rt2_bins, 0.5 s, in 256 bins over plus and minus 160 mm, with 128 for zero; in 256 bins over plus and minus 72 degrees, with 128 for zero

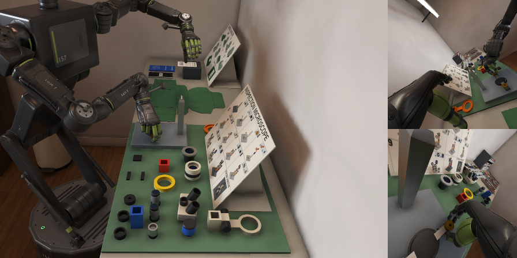R 394 88 58, 0 0 -100, 85 -53 0, 26, tips 15 26 125, 24 66 126, 6 67 125, -10 41 57, -22 40 52. L 358 429 275, 32 -38 -87, -55 67 -50, 96, tips 15 12 123, 21 -106 124, 4 -106 125, -13 -107 122, -28 -104 102. Base. Camera 998 -788 778, -37 76 -54, 88 47 6

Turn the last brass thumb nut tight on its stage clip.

0 129 129 128 128 128 158 173 128 128 128 128 129 128 128 128 128 128 127 133 128 127 131 128 128 128 128 128 128 0 128 128 128 128 128 128 128 128 128 128 128 128 128 128 128 128 128 128
